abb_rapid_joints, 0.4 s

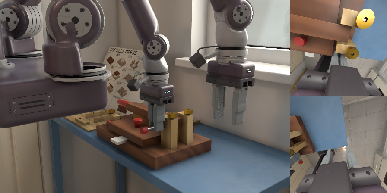R joints 26 11 37 105 -1 27 -24, 354 -332 190, 0 -1 -100, 0 -100 1, 44. L joints -48 32 37 85 0 25 47, 326 -106 109, 0 0 -100, 0 -100 0, 9. Torso joints 762. Base. Camera -212 -791 409, 57 78 -24, 81 -59 -1
T_ROB_R: MoveAbsJ [25.6,11.5,36.8,105.1,-1.2,26.6,-24.4], vmax, fine, tool0;
T_ROB_R: g_MoveTo 43.9;
T_ROB_L: MoveAbsJ [-47.8,32.4,37.2,84.7,0.5,25.4,47.4], vmax, fine, tool0;
T_ROB_L: g_MoveTo 8.9;
Set_torso [762.0];
Set_base [0.0,0.0,0.0];

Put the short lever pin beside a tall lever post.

T_ROB_L: MoveAbsJ [-47.4,32.8,37.0,84.2,0.4,25.7,47.1], vmax, fine, tool0;
T_ROB_L: g_MoveTo 0.0;
Set_base [-0.1,0.1,0.0];
